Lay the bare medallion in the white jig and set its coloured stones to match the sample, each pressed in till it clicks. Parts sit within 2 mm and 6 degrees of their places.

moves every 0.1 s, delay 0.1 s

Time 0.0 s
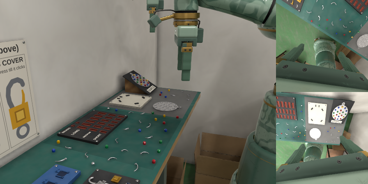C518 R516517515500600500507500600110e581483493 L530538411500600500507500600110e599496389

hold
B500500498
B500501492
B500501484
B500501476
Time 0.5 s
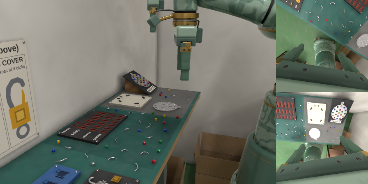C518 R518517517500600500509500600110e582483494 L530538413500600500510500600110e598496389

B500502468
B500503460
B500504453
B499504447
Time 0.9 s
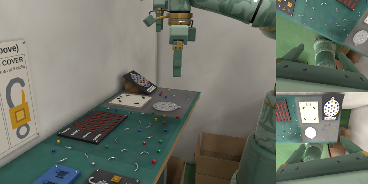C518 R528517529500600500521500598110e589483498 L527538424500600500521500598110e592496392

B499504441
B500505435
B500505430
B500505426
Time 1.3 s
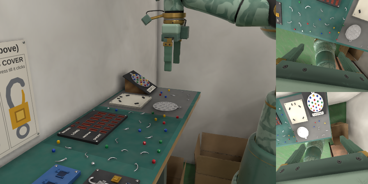C518 R547517545500600500539500592110e601483502 L526538442500600500540500592110e583496399

B500505423
B500506420
B500506418
B499506417
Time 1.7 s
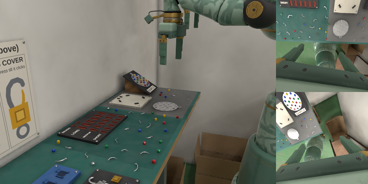C518 R574517559500600500560500580110e616483505 L530538464500600500560500580110e575496409

B499506417
B500506417
B500506418
R500500500 L500500500 B500506421
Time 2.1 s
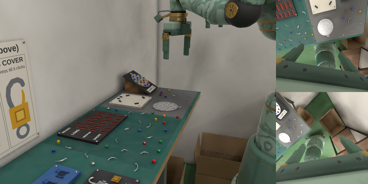C518 R605517567500600500578500563110e633483504 L539538486500600500578500562110e569496421

B500505424
B500505428
B500505432
B500504437
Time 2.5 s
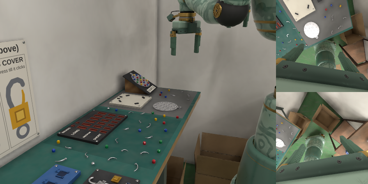C518 R634517567500600500590500544110e647483500 L551538503500600500590500543110e566496432

B499504443
B499504450
B500503457
B500503464
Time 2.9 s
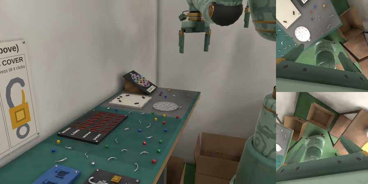C518 R653517563500600500596500530110e656483495 L562538512500600500596500529110e566496441

B500502471
B500501479
B500501487
hold
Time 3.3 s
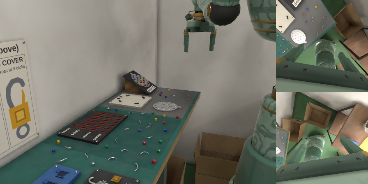C518 R662517561500600500597500523110e660483492 L567538516500600500597500522110e566496444

hold
hold
hold
hold
L497500498500505500500
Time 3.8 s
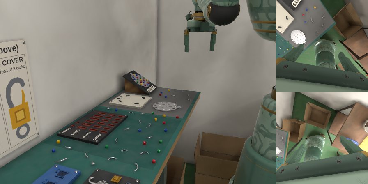C518 R662517561500600500597500523110e660483492 L567538516500600500597500522110e566496445

L494500496500510500500
L491500493500514500500
L489500492500517500500
L488500491500518500500
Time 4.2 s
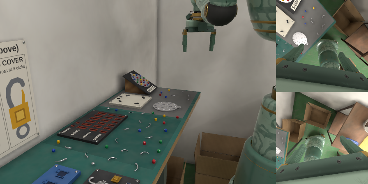C518 R661517561500600500597500523110e660483492 L564539514500600500600500506110e561497442

L487500491500518500500
L486500491500519500500
L486500491500519500500
L486501490500518500500
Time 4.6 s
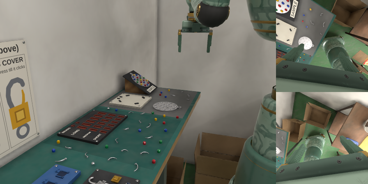C518 R661517561500600500597500523110e660483492 L558539511500600501597501478110e553497438

L486500490500518500500
L486500490499518500500
L486500491499518500500
L486500491500519500500
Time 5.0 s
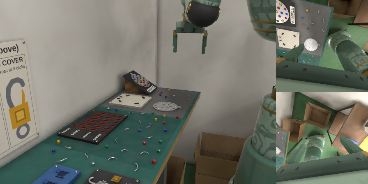C518 R661517561500600500597500523110e660483492 L552539506499600500588501452110e545497435

L486500490500519500500
L486501490500518500500
L486501490500518500500
L487500491500518500500
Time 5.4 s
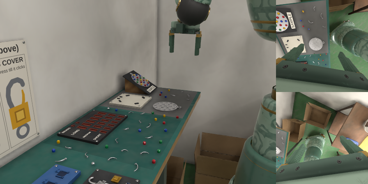C518 R661517561500600500597500523110e660483492 L546539502499600500571501429110e537495430

L486500491500518500500
L486500491500518500500
L486500490500519500500
L486500490500519500500
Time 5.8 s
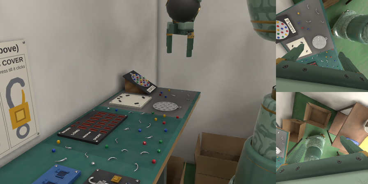C518 R661517561500600500597500523110e660483492 L540539499499600501548501412110e529492426

L486500491500518500500
L486500491500518500500
L487500490500518500500e489494490
L487500490500518500500e490494490
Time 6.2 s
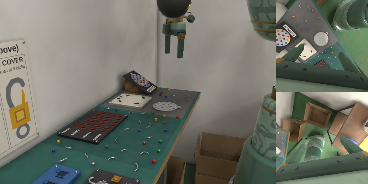C518 R661517561500600500597500523110e660483492 L534539495499600501522501402110e523489422

L486500491500519500500e489493491
L487500491500519500500
L488500492500518500500
L491500494500514500500
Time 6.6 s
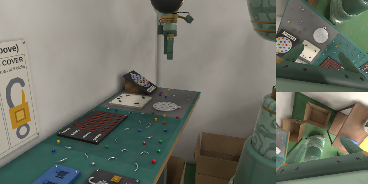C518 R661517561500600500597500523110e660483492 L528539491499600501493501400110e518485418

L494500496500510500500
L497500497500506500500
hold
hold
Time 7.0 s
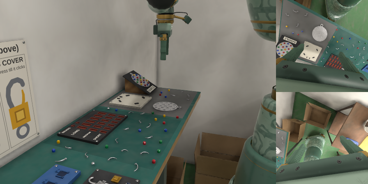C518 R661517561500600500597500523110e660483492 L526540489500600501480501402110e516484417

hold
R500501500 L500501500
R500505500e500506500 L500505500e491498503
R500511499e500513500 L501511500e483499505
R500518500e500519500 L500517500e482504505
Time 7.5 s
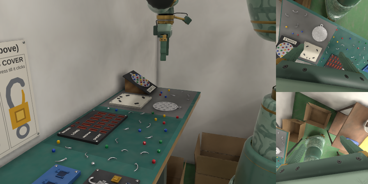C518 R661519561500600500597500523110e660486492 L526541489499600501480501402110e513484418

R500522500e500521500 L500521500e485508505
R500526500e499522499 L500526499e488510505
R501525500e499522499 L500525500500500500500e491512505
R500522500e500522500 L500522499e492513504
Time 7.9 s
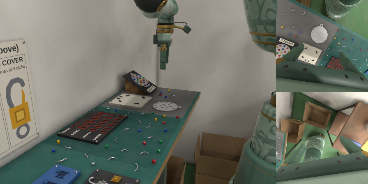C518 R661529561500600500597500523110e659495492 L526552489499600501480500402110e507488420

R500521500e500522500 L500520500e493514503
R500519499e500522501 L500519500e493514503
R500519499e500522501 L501519499e493514503
R501520500e500522501 L500520500e494515503
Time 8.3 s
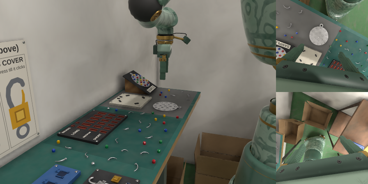C518 R661538561500600500597500523110e659505492 L526561489499600501480500402110e504494421

R501521500e500522501 L500521500e494515504
R500521500e500522501 L500520500e494515504
R500521500e500522501 L500520500e495515504
R500520500e500522501 L500520499e495515503
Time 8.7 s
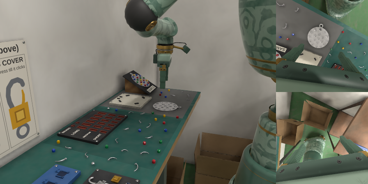C518 R661548561500600500597500523110e659515492 L526570490499600501480501402110e502501422

R500519500e499522501 L500520499e494514503
R500519499e499522501 L500519500e494514504
R500520500e500522501 L500519500e494514505
R500518500e500522502 L501517500e493512505
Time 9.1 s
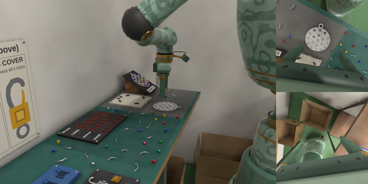C518 R661557560500600500597500523110e659525492 L526579489499600501480501402110e499507424

R500512500e500521503 L500513500e492510505
R500506500e499513502 L500507499e493504504
Le496498503
R501499499
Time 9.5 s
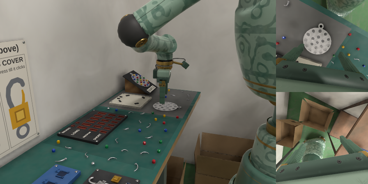C518 R661561561500600500597500523110e659530493 L526583489499600501480501402110e497509426

L500500500
hold
L500500500
L502505502
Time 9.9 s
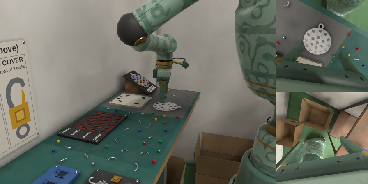C518 R662561561500600500597500523110e659530493 L526583489499600501480501402110e497509426

L505513507500501500500
L507518510
L506518511500502500500
L504513507
